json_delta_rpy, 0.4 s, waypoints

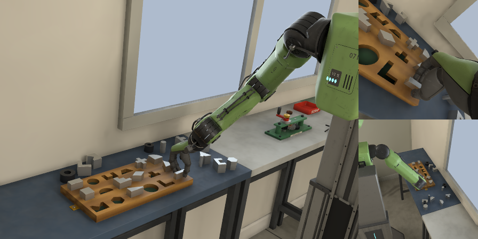R 219 -450 48, -14 -1 -99, 11 -99 -1, 24, tips 15 27 125, 24 66 126, 6 66 125, -10 40 66. Camera 1124 599 786, -59 -72 -37, -79 60 12

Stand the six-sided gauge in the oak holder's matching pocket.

{"arm": {"position": {"x": -46.4, "y": 3.7, "z": 24.1}, "rotation": {"roll": -2.6, "pitch": -0.5, "yaw": -4.8}, "thumb": {"thumb_x": -0.2, "thumb_y": 0.1, "thumb_z": 0.0}, "index": {"index_x": 0.0, "index_y": 0.1, "index_z": 0.0}, "middle": {"middle_x": 0.0, "middle_y": -0.1, "middle_z": 0.0}, "ring": {"ring_x": -0.1, "ring_y": -0.2, "ring_z": -0.3}}}
